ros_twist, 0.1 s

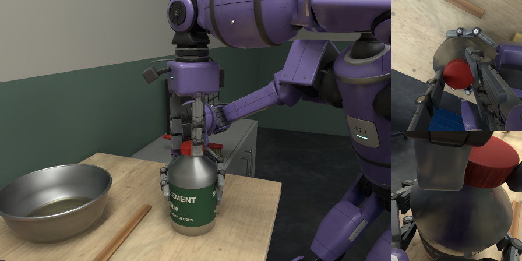R 595 13 85, 29 86 -42, 95 -32 0, 101. L 591 3 196, 0 0 -100, -9 -100 0, 40. Camera 815 529 411, -38 -87 -31, -91 40 -1

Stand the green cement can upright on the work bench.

right_twist: {linear: {x: 0.000, y: 0.000, z: 0.000}, angular: {x: 0.00, y: 0.00, z: 0.00}}
right_gripper: {position: 0.091}
left_twist: {linear: {x: 0.008, y: -0.007, z: -0.001}, angular: {x: 0.00, y: 0.01, z: -1.99}}
left_gripper: {position: 0.031}
